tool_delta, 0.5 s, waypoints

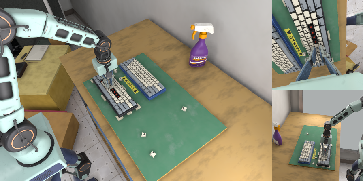R -196 720 649, -8 99 12, -84 0 -55, 15. Base. Camera 1754, -6 77 63, 100 8 0

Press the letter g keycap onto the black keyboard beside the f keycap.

R500500500500500500506 B500500500
